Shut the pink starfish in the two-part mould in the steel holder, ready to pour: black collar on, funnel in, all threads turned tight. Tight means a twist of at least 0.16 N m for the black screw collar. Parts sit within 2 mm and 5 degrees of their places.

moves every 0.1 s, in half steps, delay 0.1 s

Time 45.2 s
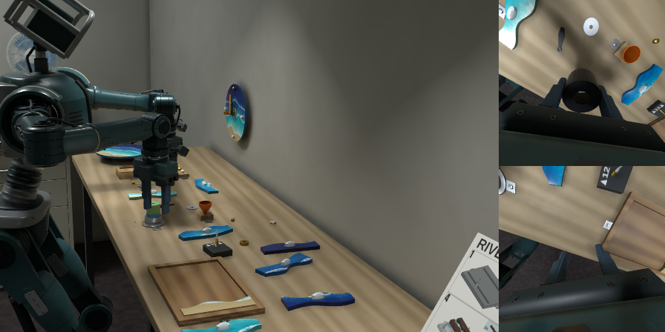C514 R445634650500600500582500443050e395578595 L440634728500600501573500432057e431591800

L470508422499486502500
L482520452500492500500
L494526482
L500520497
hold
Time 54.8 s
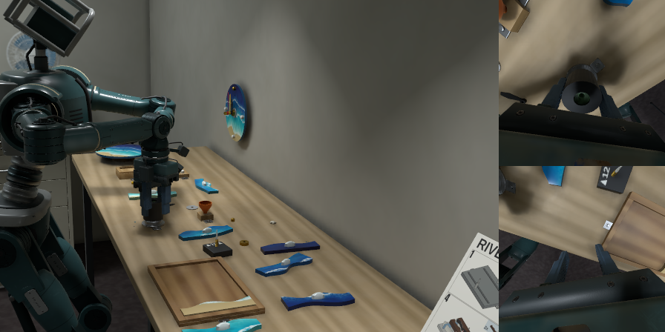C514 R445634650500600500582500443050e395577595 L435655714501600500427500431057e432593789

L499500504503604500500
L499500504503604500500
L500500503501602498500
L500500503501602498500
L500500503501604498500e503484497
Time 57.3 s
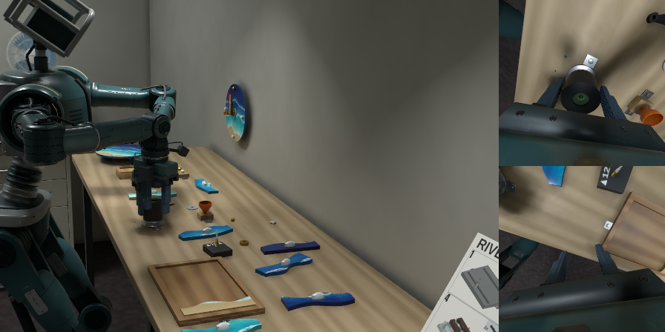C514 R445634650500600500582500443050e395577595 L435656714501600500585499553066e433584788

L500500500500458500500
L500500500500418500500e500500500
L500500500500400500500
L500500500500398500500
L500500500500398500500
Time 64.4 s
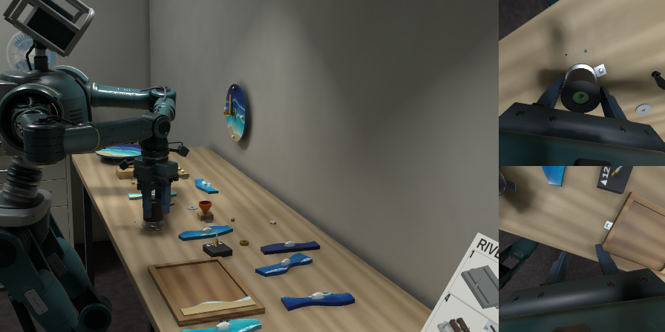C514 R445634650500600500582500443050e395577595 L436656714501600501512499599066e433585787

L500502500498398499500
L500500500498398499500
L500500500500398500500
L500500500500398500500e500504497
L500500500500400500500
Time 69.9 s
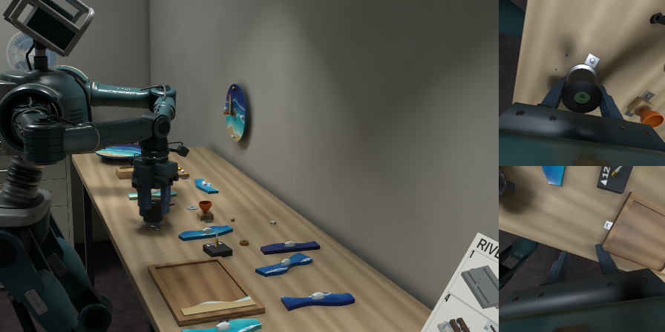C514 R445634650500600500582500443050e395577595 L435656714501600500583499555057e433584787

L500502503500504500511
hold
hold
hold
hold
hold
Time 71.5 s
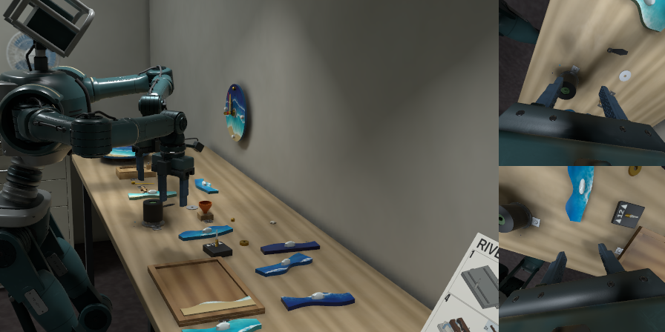C514 R455637679500600500582500443060e421576612 L432633735501600500576499565068e427571810

R534508599 L484500600499480502500
R534508599 L485502598500480500500e443498590
R534508599 L485502598502480501500e436500587
R535510600 L485500598502480501500e427502585
R534510599 L486500594500482500500e422504576
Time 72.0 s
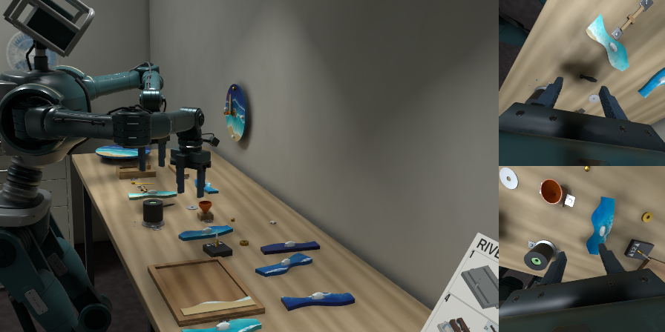C514 R464639706499600500582500443060e437576637 L428633762500600500562500578068e410571835

R532510597 L487500587500484500500
R530516588 L492500565500488503500
R527524572 L495500542502492501500
R516532541 L498500519
R507532513
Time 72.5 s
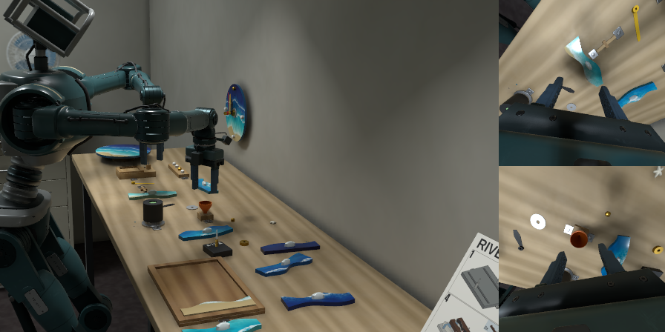C514 R471645727499600500582500443060e443580658 L426633778500600500554500584068e396573847

R503520500 L501498498500500500500
hold
L500500500
hold
hold
R499510502
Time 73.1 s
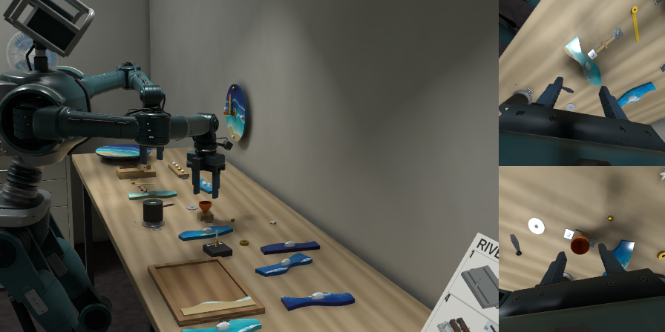C514 R471647727500600500582500443060e443582658 L426633778500600500554500584068e396573847

R497522503
R499532504
R500534503500500500487
R500526500
R500516500
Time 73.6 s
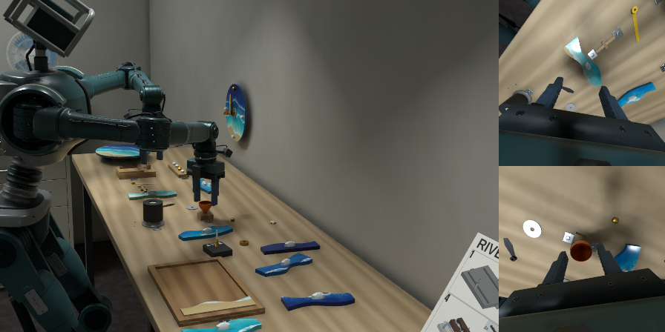C514 R471654728500600500582500443047e443585660 L426633778500600500554500584068e396573847

R500508500
hold
hold
R500500500500500500491
hold
hold
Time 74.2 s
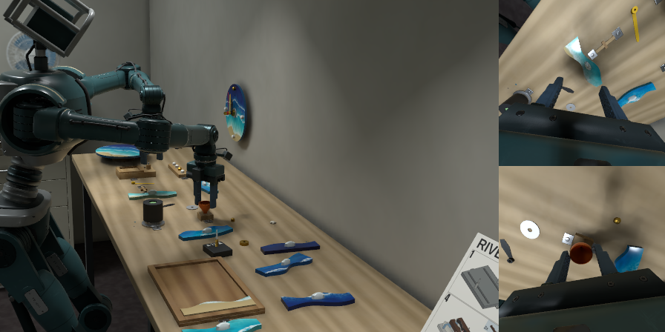C514 R471655728500600500582500443040e443586660 L426633778500600500554500584068e396573847

R500500500500500500497
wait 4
R500486500
R498468499
R491444498
R481428495
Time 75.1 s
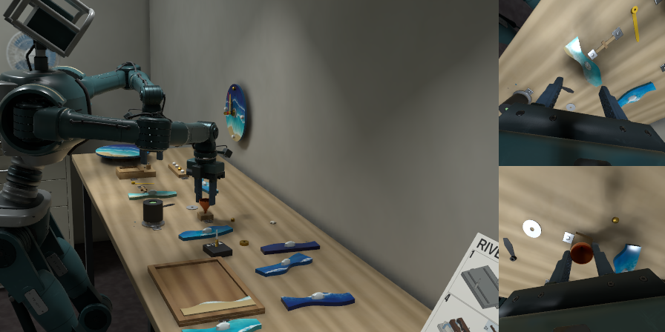C514 R471651728500600500582500443039e443583658 L426633778500600500554500584068e396573847

R460428486
R438440476
R423458469
R413472468
R409480466e487478456
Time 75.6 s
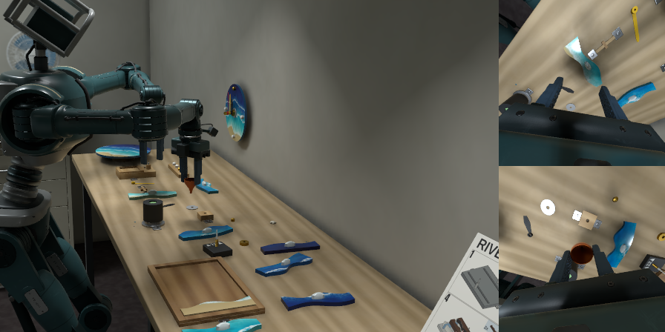C514 R456635722500600500582500443039e441575647 L426633778500600500554500584068e396573847

R411482467e487482459
R417490469e488488467
R427502472e490496474
R457516483e496508486
R485524493
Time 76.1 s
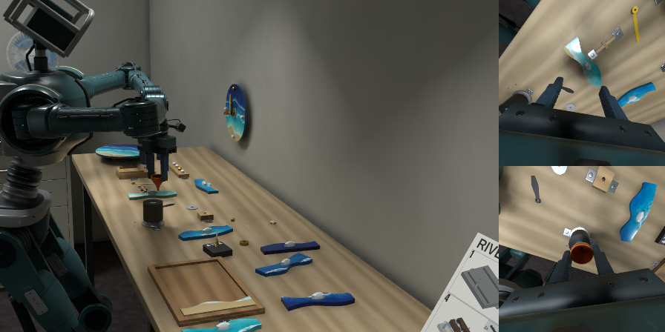C514 R434632714501600500582500443039e438572639 L426633778500600500554500584068e396573847

R498518499
R500506500
hold
hold
hold
R500510500
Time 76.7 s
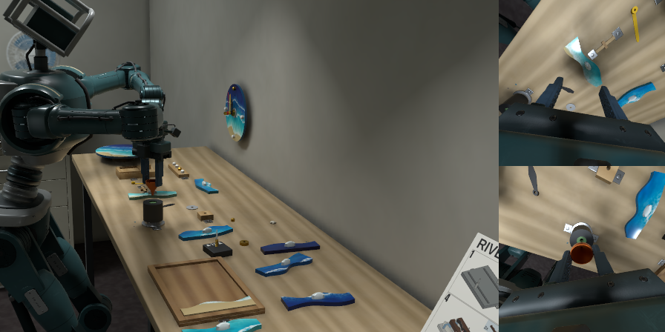C514 R434635714500600500582500443039e438574639 L426633778500600500554500584068e396573847

R500520500
R500526503
R502528501
R500524500
R500518500
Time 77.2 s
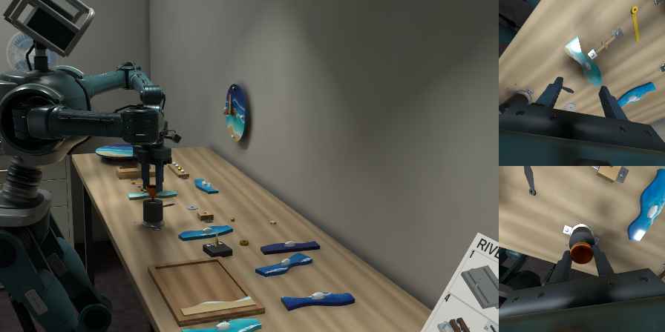C514 R434641714500600500582500443039e439577639 L426633778500600500554500584068e396573847

R500514500
R500512500
R500508500
hold
hold
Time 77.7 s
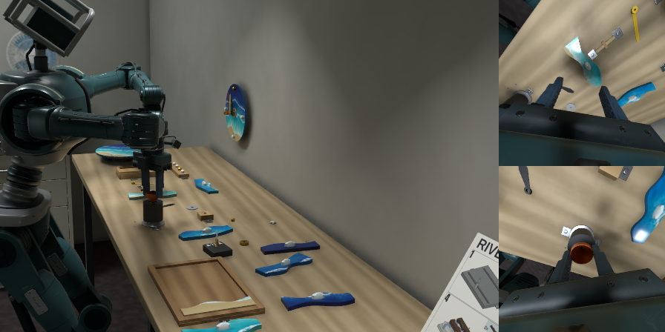C514 R434644714500600500582500443039e439579639 L426633778500600500554500584068e396573847

R500502500500500500511
hold
hold
hold
hold
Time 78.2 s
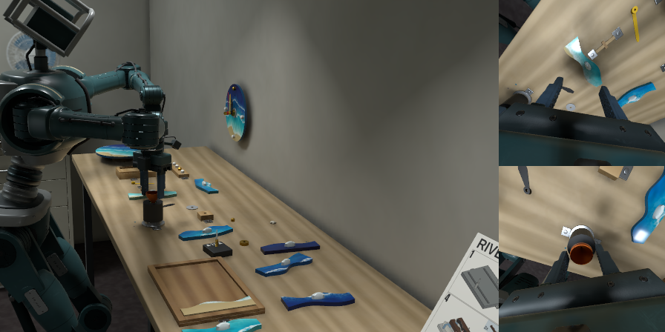C514 R434644714500600500582500443050e439579639 L426633778500600500554500584068e396573847

hold
R500486500
R498470499500500500530
R501450493
R502432481
R504428460
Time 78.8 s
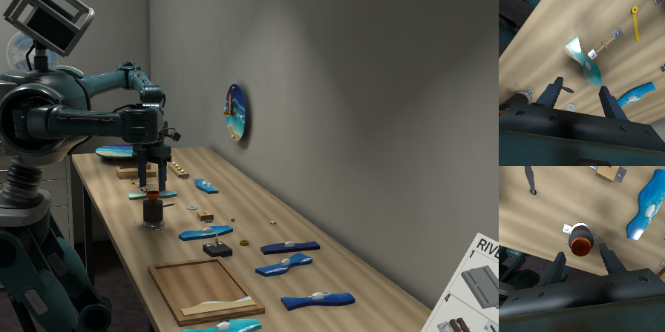C514 R434634712500600500582500443073e437574637 L426633778500600500554500584068e396573847

R503436441
R504448431
R505456433
R504468450
R502480468
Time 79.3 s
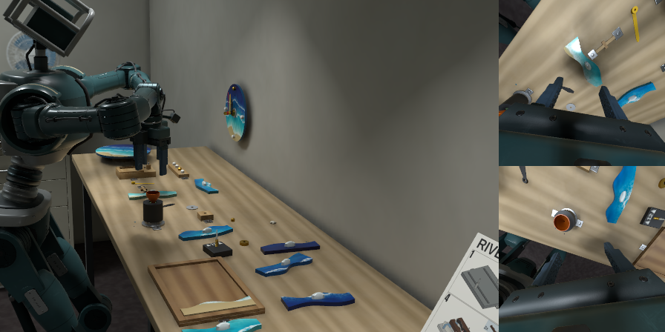C514 R435620696500600500582500443080e428569621 L426633778500600500554500584068e396573847

R501492486
hold
hold
hold
hold
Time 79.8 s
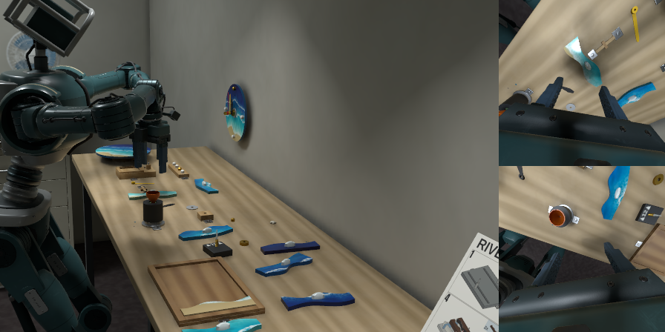C514 R435619694500600500582500443080e427568620 L426633778500600500554500584068e396573847

hold
hold
hold
hold
hold
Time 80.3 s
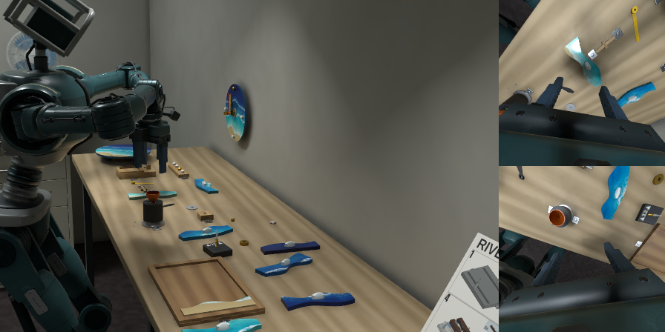C514 R435619694500600500582500443080e427568620 L426633778500600500554500584068e396573847

done
